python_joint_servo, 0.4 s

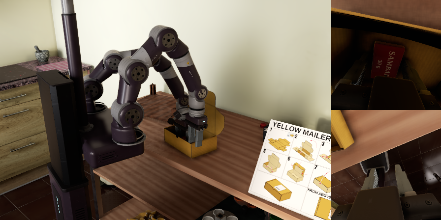R joints 5 13 25 117 -1 29 -5, 352 -217 143, -7 0 -100, 0 -100 0, 40. L joints -20 45 27 80 0 27 22, 465 41 16, 0 0 -100, 4 -100 0, 76. Torso joints 765. Base. Camera -476 -1386 845, 47 80 -36, 85 -52 -3
right.servo_j([0.092, 0.219, 0.443, 2.041, -0.014, 0.502, -0.082])
right.gripper.move(0.040)
left.servo_j([-0.351, 0.788, 0.477, 1.399, -0.005, 0.479, 0.392])
left.gripper.move(0.076)
torso.move(0.765)
base.move(0.000, 0.000, 0.000)

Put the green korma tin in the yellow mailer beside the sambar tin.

right.servo_j([0.092, 0.218, 0.444, 2.043, -0.014, 0.501, -0.082])
left.servo_j([-0.351, 0.673, 0.452, 1.459, -0.004, 0.558, 0.392])
